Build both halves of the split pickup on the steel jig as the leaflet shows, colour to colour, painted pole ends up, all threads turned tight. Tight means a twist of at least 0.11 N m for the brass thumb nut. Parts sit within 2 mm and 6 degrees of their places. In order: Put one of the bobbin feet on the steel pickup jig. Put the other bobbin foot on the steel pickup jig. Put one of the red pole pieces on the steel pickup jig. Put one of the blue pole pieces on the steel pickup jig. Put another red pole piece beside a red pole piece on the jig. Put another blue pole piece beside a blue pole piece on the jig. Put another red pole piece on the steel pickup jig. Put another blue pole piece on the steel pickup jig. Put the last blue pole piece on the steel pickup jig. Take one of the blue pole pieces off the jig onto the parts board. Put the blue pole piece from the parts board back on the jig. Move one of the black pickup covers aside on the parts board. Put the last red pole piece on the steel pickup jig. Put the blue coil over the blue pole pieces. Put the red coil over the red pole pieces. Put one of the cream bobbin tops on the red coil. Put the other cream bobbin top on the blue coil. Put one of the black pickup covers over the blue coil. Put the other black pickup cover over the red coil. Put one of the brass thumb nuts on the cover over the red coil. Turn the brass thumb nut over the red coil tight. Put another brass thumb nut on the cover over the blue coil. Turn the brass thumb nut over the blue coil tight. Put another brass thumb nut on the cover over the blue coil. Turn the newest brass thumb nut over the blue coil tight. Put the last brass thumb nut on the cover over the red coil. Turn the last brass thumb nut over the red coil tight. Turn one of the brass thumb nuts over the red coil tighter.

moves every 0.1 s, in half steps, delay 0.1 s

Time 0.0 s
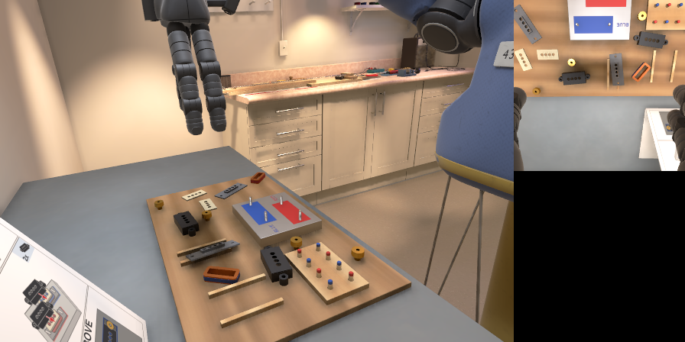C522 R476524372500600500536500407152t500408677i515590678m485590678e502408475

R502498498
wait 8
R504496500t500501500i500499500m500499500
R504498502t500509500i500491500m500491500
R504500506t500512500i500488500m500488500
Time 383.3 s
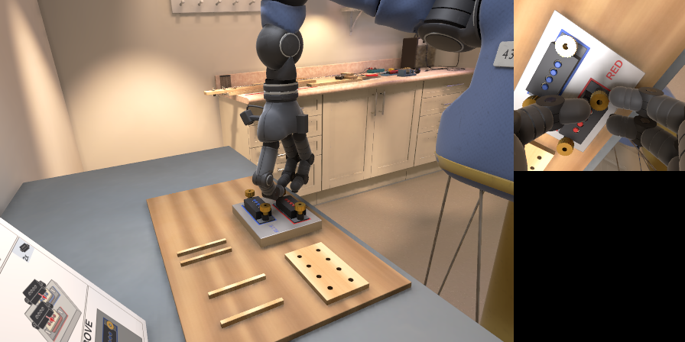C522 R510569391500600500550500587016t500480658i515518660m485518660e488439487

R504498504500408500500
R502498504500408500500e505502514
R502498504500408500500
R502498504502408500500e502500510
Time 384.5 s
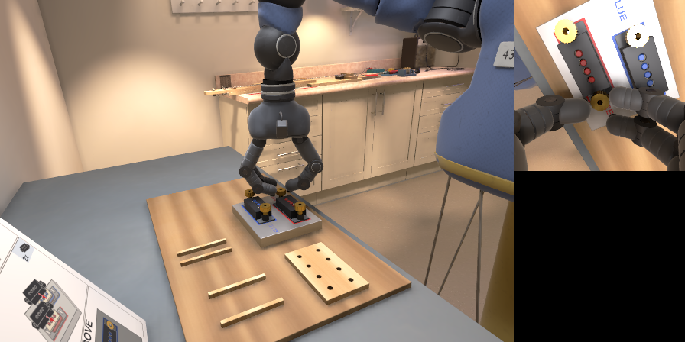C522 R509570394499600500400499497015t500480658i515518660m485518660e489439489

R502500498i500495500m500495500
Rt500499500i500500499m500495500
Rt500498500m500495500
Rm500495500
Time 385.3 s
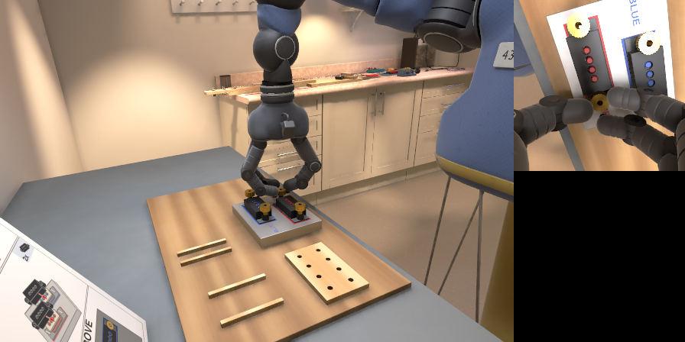C522 R508570394500600500401500488007t500483658i515516660m485508659e489438490

R506496498500572500500t500513492m500493496e500504502
R506498498500590500500t500514492i500486494m500495498
R506498496500594500500t500514492e498506502
R504498496500594500500i500485493
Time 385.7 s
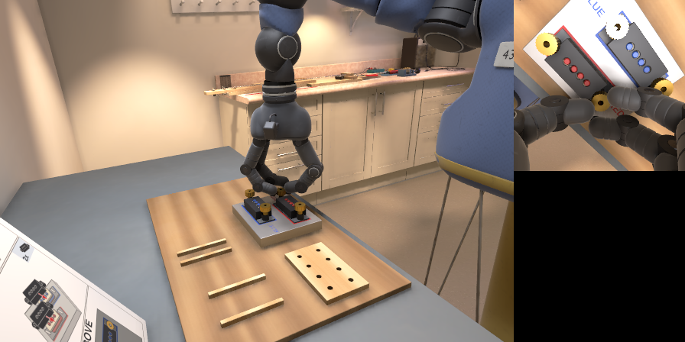C522 R509570393500600500409500541002t500484658i515517660m485500654e489439489

R504498496500592500500e498506502
R504498496500592500500
R502498494500594502500e498504502
R502498494500594502500
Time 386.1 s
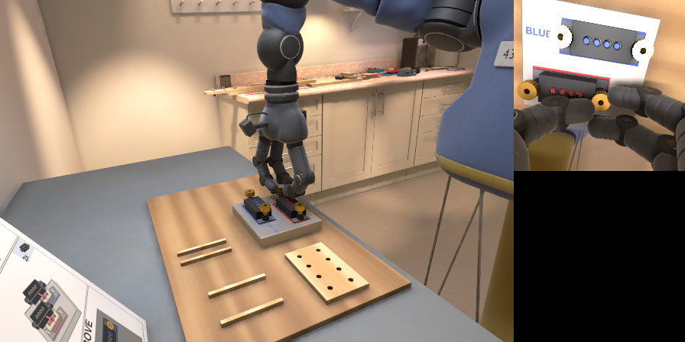C522 R510570392500600500457500590002t500484659i515517661m485500654e488439488

R502498496500594500500e498508504
R500498496498594500500t500515491i500483492m500498500
R500498496498594500500e500506506
R500498496500594500500
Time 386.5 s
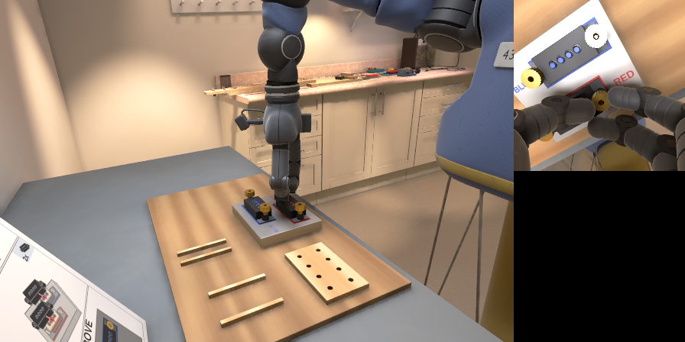C522 R510570391499600500526500596000t500485659i515516661m485499655e488440487

R498498498500594500500
R498498498500594500500e500508508
R498498500500594500500
R498498500500594500500e500506506
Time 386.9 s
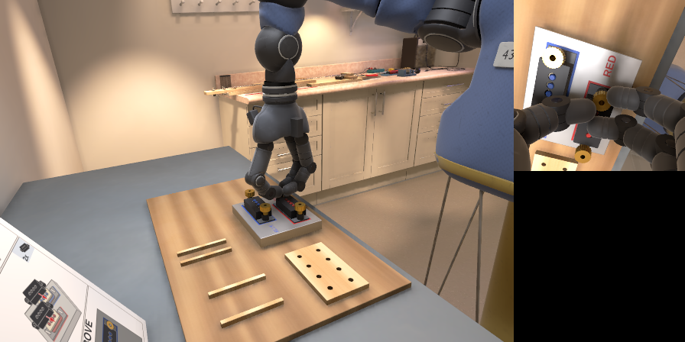C522 R509570390500600500583500555000t500485659i515516661m485499655e487440486

R498498500500594500500
R500498500500596500500e500508506
R500498502500598500500
R500498502500596500500e500508510
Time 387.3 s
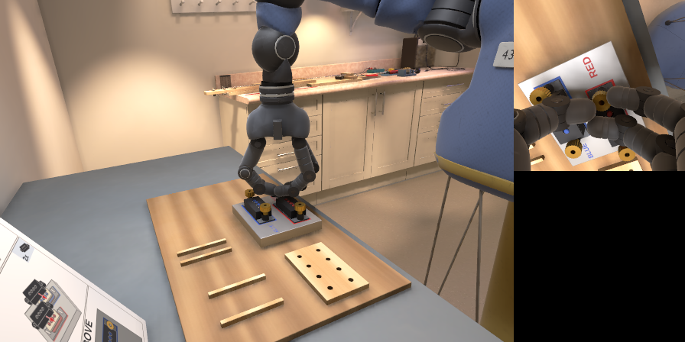C522 R508570390499600500599501486000t500485659i515516661m485499655e487441487

R500498502500596500500
R500498502500598500500e499510512
R502498502500598500500
R502498502500598500500e501508514
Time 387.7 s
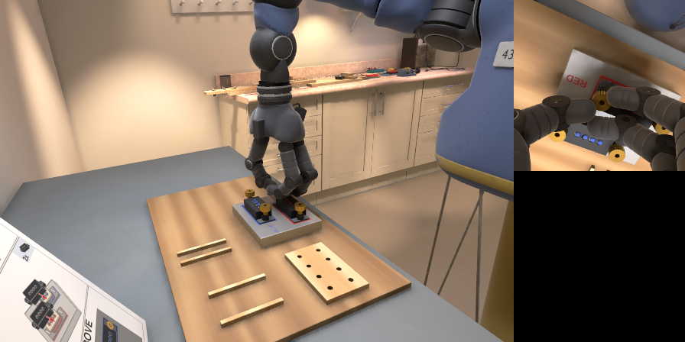C522 R507570391499600500564501423000t500485659i515516661m485499655e487442488

R502498502498596500500
R504498502498594500500e501512516
R504498502500594500500
R504498502500594500500e501508512
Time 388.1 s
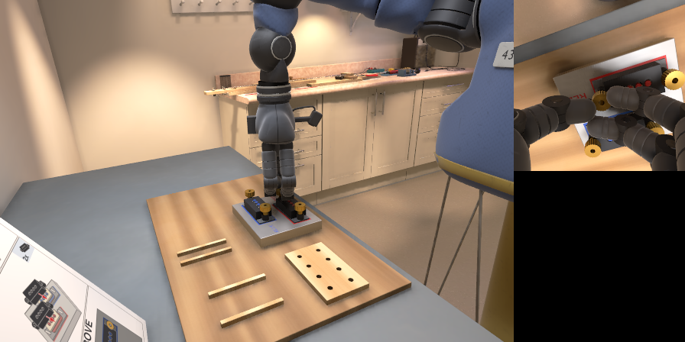C522 R507570392499600500496500400000t500485659i515516661m485499655e487443489

R504498502498594500500
R504498500498594500500e503508516
R504498500498592500500t500513492i500485493
R504496498500564502500t500506497i500493497m500499500
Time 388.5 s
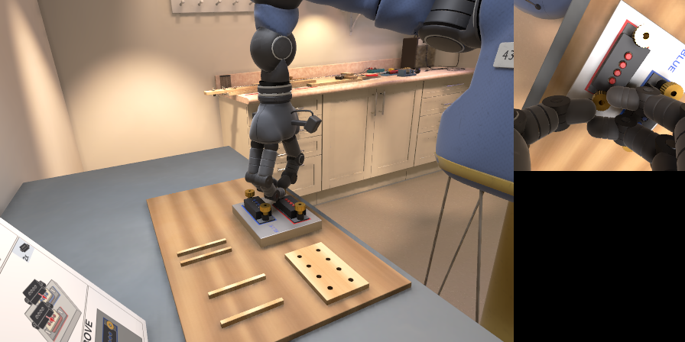C522 R507570393500600500432500427000t500485659i515516661m485499655e488444491

R502496498500528502500t500499500i500500501m500501500
Rt500498500i500502500m500502500
R500494498t500497500i500503500m500504500
R500494498500472500500t500497499i500504499m500505500e504498508
